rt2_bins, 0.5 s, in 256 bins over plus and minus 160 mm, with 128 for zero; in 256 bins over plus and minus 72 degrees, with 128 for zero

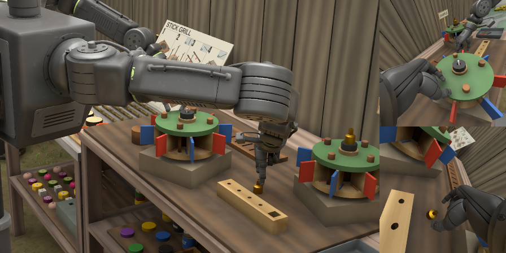R 512 -252 59, 1 0 -100, 66 75 1, 34, tips 12 7 104, 13 71 106, 6 37 62, -8 34 55, -18 33 50. L 475 19 161, -28 -31 -91, -74 67 0, 12, tips 12 -22 105, 12 -56 105, 5 -37 63, -8 -34 56, -18 -33 50. Base. Camera -557 -1137 705, 64 68 -36, 74 -68 3

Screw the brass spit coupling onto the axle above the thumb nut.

0 126 128 106 127 128 116 186 128 133 128 128 122 128 128 128 128 128 128 128 128 128 128 128 128 128 128 128 128 216 128 128 128 128 128 128 128 128 128 128 128 128 128 128 128 128 128 128
